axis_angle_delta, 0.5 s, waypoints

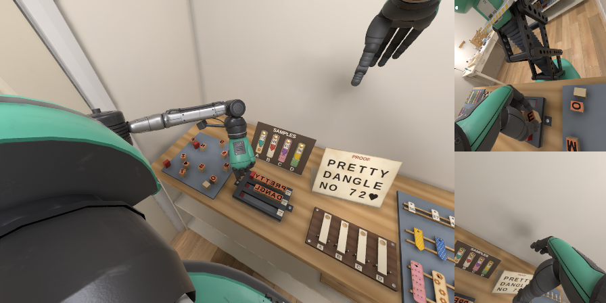R 553 52 1225, 0 0 -100, 100 0 0, 96, tips 15 -12 123, 21 106 124, 4 106 125, -13 107 122, -28 104 102. L 382 246 886, 13 1 -99, 70 70 10, 10, tips 15 -29 124, 15 -63 125, 7 -45 63, -10 -43 56, -22 -42 51. Base. Head 37 46. Camera 83 49 1390, 52 42 -74, 60 -80 -3

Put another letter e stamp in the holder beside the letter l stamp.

right position: 0.0 0.0 0.0
left position: 0.7 -4.0 -1.5; rotation: 0.17 -0.05 -0.98 36.6; gripper: 0.0; thumb: 0.1 -1.3 -0.4; index: 0.2 1.3 -0.4; middle: 0.0 0.0 0.0; ring: 0.0 0.0 0.0; little: 0.1 0.1 0.0
base: 0.0 0.0 0.0
